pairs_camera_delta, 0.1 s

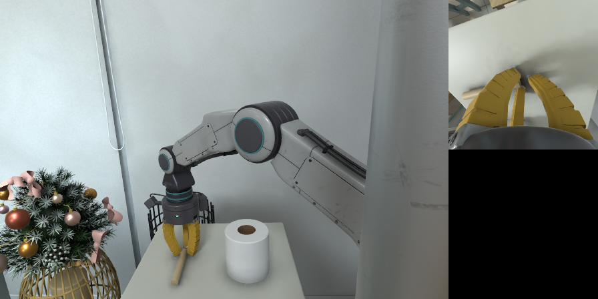R -99 257 688, 5 97 25, 5 -26 97, 18. Camera 424, -5 -97 -25

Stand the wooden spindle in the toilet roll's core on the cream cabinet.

position x=+1 y=+1 z=+1 rotation rx=+0.0 ry=+0.0 rz=-0.1 grip=-6
